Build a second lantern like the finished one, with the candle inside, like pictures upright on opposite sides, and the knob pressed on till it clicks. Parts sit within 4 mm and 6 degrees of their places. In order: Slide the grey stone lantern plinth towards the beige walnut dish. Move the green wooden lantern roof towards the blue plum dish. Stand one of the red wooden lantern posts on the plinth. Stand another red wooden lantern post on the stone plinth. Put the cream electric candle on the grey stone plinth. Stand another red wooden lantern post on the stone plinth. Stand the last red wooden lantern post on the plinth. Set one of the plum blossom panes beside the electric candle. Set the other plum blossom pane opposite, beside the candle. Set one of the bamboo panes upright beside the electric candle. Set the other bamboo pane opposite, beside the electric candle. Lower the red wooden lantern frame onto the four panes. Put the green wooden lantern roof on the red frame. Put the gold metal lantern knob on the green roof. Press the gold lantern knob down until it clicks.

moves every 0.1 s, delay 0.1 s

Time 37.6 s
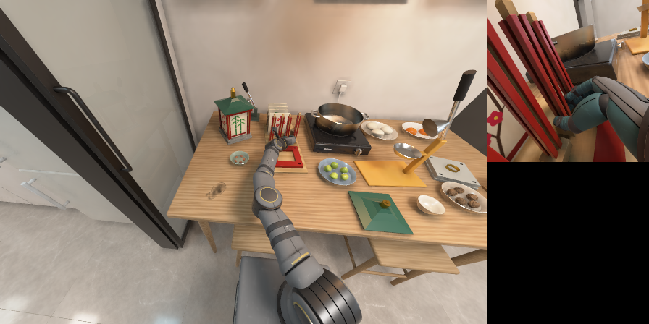C546 R559636437501545589600500499015t513524605i520551606m505552606e516611318 E506546

Rt505537480i497482491m499483490
Rt505535481
R501499498i496481492m498483491
R501499492
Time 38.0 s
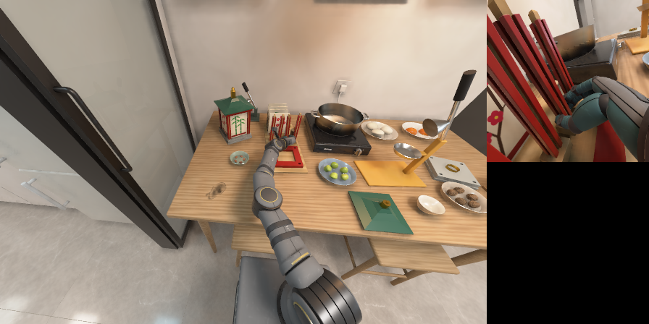C546 R559637437501546589600500499011t512527604i521550605m508551604e516611318 E506546

R502499485t506535481
R501500476
R502500470
R502500466500501500500
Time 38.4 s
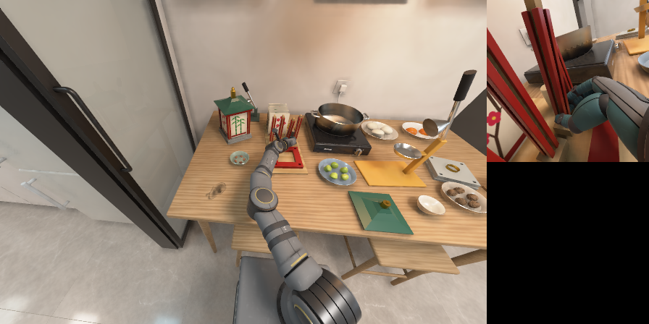C546 R559636433501545589600500499011t513527604i520551605m505551605e511609316 E506546

R502500466
R502500466
R502500466
R502500466
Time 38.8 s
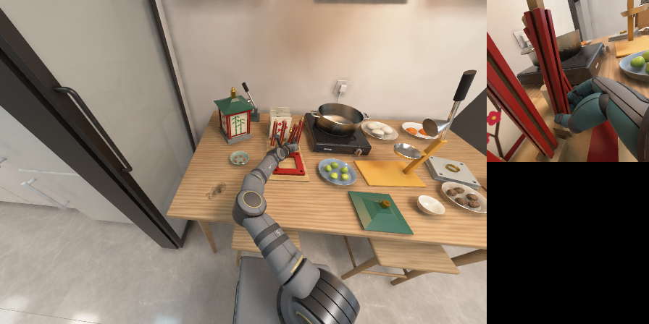C546 R560636422501545589600500499011t514527604i520552605m505551605e501603309 E506546

R502500466
R502500467
R502500467
R502500467t503534481i497479490
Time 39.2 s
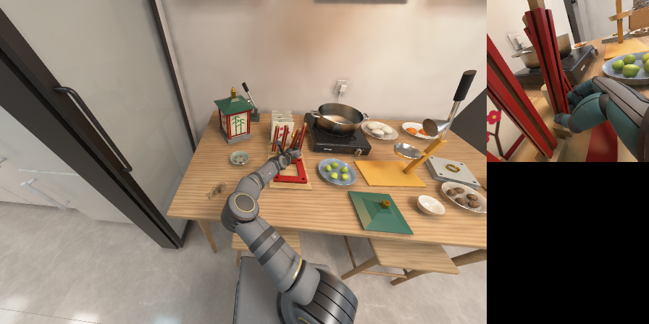C546 R560636410501545589600500499011t514527604i520552605m505551605e495596303 E506546

R502500466
R502501466
R502501467
R502501472
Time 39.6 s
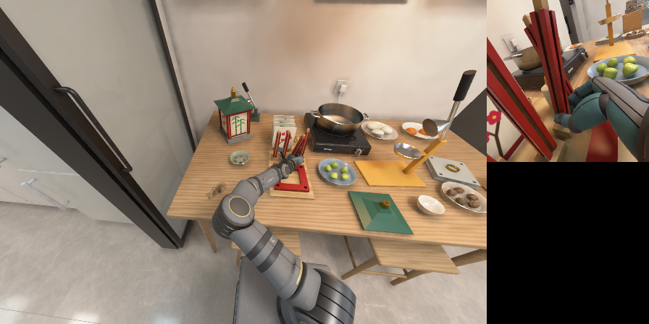C546 R561636399501545589600500499011t514527604i515551605m505550604e491590297 E506546

R502501479
R501501488t501534482
hold
hold
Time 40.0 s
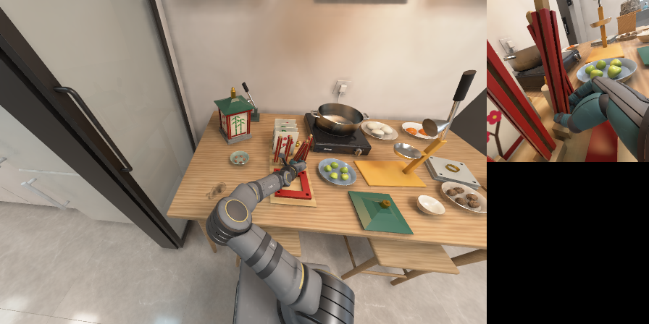C546 R561636391501545589600500499011t515527604i514551605m504550604e489586293 E506546

hold
Rt500534482m500484492
hold
R501501499
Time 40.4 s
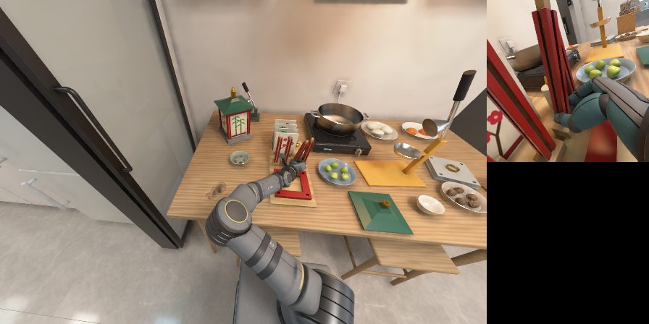C546 R561636391501545589600500499010t515527604i514551605m503550604e489586292 E506546

R501501499t499534482i502478490
B492499500
B477497500
Rt497534481i499481491 B460495500
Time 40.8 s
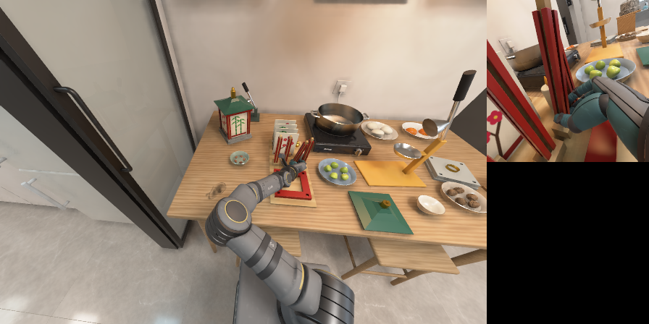C546 R561636390501545589600500499010t515527604i518551605m500549604e489586291 E506546

B449493500
B446493500
Rt496535481i496483493 B451493500
B463495500
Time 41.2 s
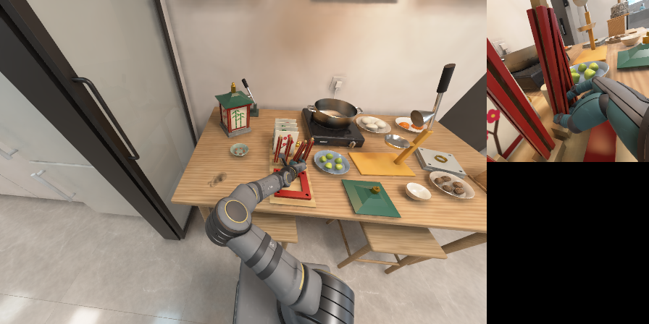C546 R561636391501545589600500498011t515526604i522550605m500549604e489586292 E506546

B480497500
hold
Ri495483492m504484491
hold
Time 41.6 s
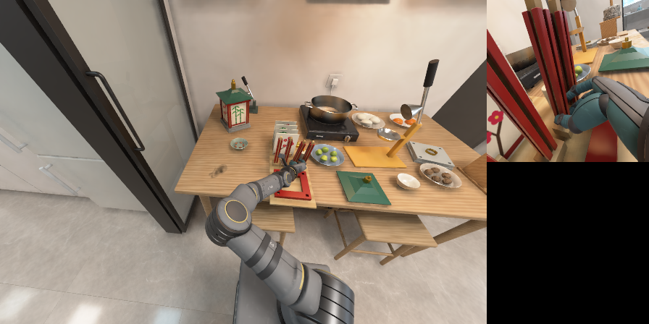C546 R561636391501545589600500498011t513526604i522550605m500549604e489586293 E506546

hold
Ri497482492m500485492
hold
hold
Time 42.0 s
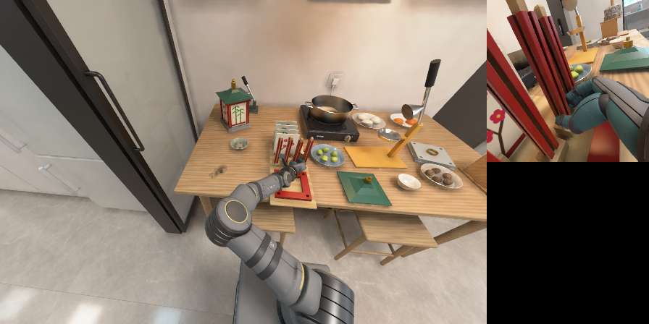C546 R561636390501545589600500499011t511526604i522550605m507550605e489586292 E506546

Ri491486494m496488494
hold
Rt501535481i492485493m496487493
Rt503535481i496483492m497486492
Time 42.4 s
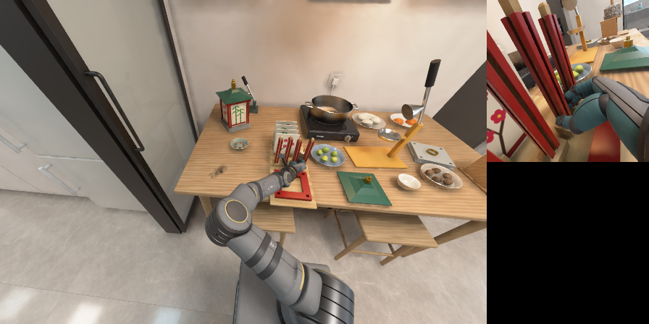C546 R560636391501545589600501499011t510526604i521550605m507550605e489585292 E506546

R501500500500500500500
hold
hold
Rt504535481m497485492
